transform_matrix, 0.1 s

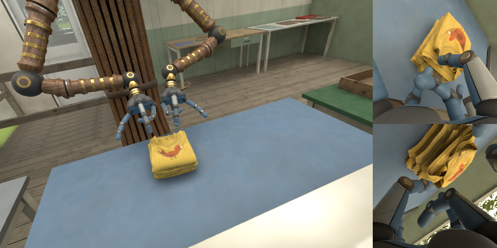R 502 -101 120, 79 -8 -61, 59 -16 79, 21, tips 0 -16 176, -26 0 113, 0 25 179, -139 0 161. L 528 27 119, 73 -32 -61, 59 -16 79, 21, tips 0 21 176, 141 0 160, 0 -20 179, 26 0 113. Base. Camera 1231 -277 586, -75 38 -54, 51 85 -11
right matrix: 0.166 0.593 0.788 0.502 0.983 -0.163 -0.085 -0.101 0.078 0.788 -0.610 0.120; gripper: 0.021; thumb: 0.000 -0.016 0.176; index: -0.026 0.000 0.113; middle: 0.000 0.025 0.179; ring: -0.139 0.000 0.161
left matrix: 0.350 0.591 0.727 0.528 0.934 -0.157 -0.322 0.027 -0.076 0.791 -0.607 0.119; gripper: 0.021; thumb: 0.000 0.021 0.176; index: 0.141 0.000 0.160; middle: 0.000 -0.020 0.179; ring: 0.026 0.000 0.113
base: 0.000 0.000 0.000

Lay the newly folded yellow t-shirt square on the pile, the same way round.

right matrix: 0.168 0.617 0.769 0.497 0.983 -0.166 -0.082 -0.100 0.077 0.769 -0.634 0.122; ring: -0.140 0.000 0.160
left matrix: 0.348 0.616 0.707 0.525 0.935 -0.168 -0.313 0.028 -0.074 0.769 -0.635 0.121; index: 0.140 0.000 0.160; middle: 0.000 -0.021 0.180
